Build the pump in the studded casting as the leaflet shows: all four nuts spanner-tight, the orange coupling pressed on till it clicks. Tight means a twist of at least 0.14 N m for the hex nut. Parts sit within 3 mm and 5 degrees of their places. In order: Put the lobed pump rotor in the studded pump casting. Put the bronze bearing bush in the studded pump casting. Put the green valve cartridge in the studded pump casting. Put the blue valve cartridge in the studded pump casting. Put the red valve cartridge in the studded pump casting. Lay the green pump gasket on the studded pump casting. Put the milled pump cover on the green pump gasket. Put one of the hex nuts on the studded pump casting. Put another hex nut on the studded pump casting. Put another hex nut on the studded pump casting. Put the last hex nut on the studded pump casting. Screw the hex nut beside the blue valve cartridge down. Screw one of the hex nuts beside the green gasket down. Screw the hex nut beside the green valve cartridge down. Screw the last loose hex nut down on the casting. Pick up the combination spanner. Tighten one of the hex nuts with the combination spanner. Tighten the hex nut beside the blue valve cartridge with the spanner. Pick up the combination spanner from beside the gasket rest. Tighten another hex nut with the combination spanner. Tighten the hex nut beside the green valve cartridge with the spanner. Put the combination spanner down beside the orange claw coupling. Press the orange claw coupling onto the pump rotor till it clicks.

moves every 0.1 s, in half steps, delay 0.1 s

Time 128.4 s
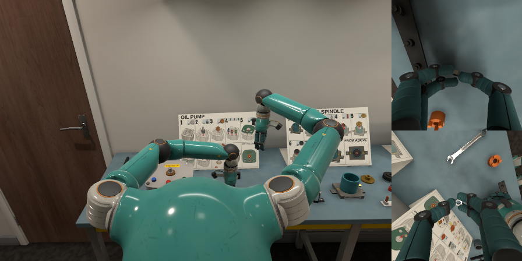C528 R564655502500600500451500413002t500490646i512508647m488509647e603606438 L526704477500600500515500599002t500511629i512487631m488496629e456628459

L500512500
hold
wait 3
Lt500499500
Li500501500
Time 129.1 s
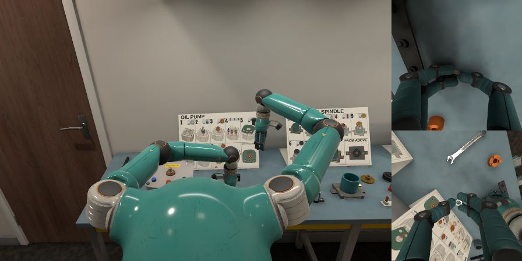C528 R564655502500600500451500413002t500490646i512508647m488509647e603606438 L526706477500600500515500599002t500511629i512487631m488496629e457630458

Lt500501500i500499500m500499500
Lt500502500i500498500m500497500
Lt500504500i500496500m500496500
Lt500505500i500496500m500495500
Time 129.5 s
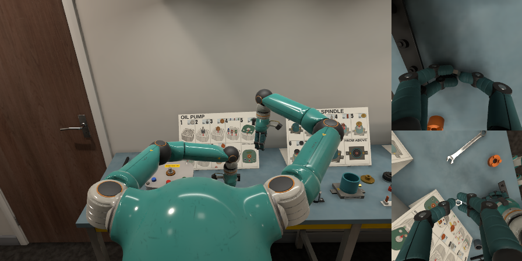C528 R564655502500600500451500413002t500490646i512508647m488509647e603606438 L526706477500600500515500599005t500512629i512486631m488495629e457630458

Lt500505500i500495500m500490501
Lt500503500
hold
hold
